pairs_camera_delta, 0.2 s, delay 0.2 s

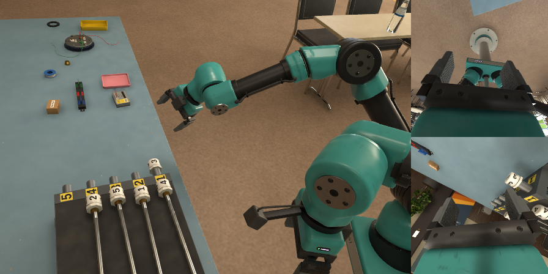R -111 -73 1056, -67 49 55, 53 84 -11, 94. L 159 188 550, -11 74 67, 10 -66 74, 94. Camera 896, 11 -74 -67

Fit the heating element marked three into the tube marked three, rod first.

R: position x=-32 y=+47 z=+27 rotation rx=+11.0 ry=-22.6 rz=-5.5 | L: position x=+0 y=+0 z=+0
